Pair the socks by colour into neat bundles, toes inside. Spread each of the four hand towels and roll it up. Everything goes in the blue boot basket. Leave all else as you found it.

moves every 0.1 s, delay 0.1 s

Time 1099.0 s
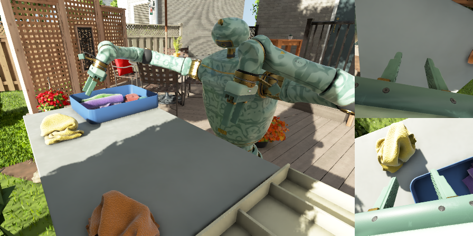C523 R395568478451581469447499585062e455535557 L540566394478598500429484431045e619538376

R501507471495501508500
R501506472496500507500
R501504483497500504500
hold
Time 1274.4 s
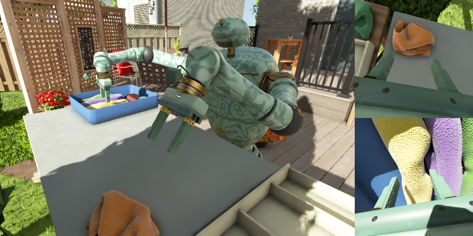C523 R401586525493599512438486577059e459529567 L489561351452579462438500578070e577557380

R505470492501500497500
R505470492502500497500
R506470493502500496500e502488484
R506470493501500497500e501489485
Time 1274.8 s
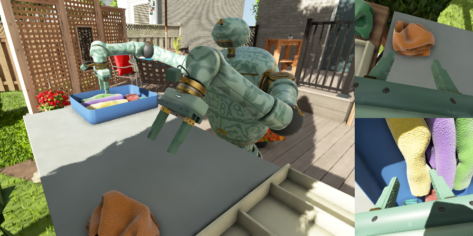C523 R403573522498599514437488577059e459523560 L489561351452579461438500578070e577557380

R505472493501500497500e503488484
R503482496
hold
hold
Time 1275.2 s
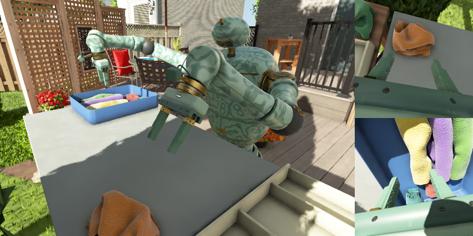C523 R405564519501599515437489577059e460520556 L489561351452579462438500578070e577557380

R501500500
R503499499500501500500 L501499500
R511498492497508500500 L498502499500500501500
R519497485495515500496 L495505498499500502500
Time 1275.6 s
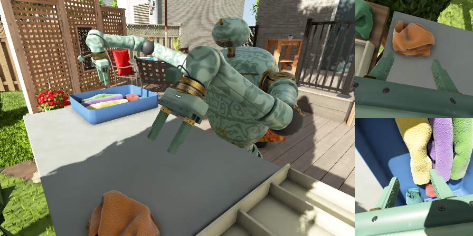C523 R406564519502599514439490578059e460520557 L489561351452579461438500578070e577557381

R522496482494517500500 L494506497
R523496482494517500500 L495506496499500502500
R523497482494517499500 L494506497
R523497481494518499496 L494505498499500502497
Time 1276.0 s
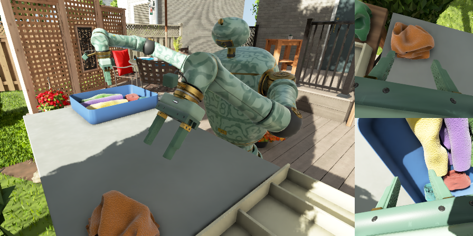C523 R415563511504600505461497592055e461521562 L486565350450577461438500578070e576559381

R522496481494518500500 L494505498498500502497
R522496482494517500497 L495506497
R523498484496517500500 L496506498499500501500
R523500485499517500500 L496506499499500501500
